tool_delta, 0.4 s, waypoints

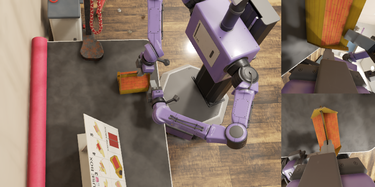R 155 1538 799, -20 98 -4, -17 1 99, 3. L 220 1582 770, -15 34 93, -5 -94 33, 0. Base. Camera 1654, 9 91 41, 99 -10 0

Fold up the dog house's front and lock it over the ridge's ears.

R501500502500499500497 L507500500500500500500 B500500500
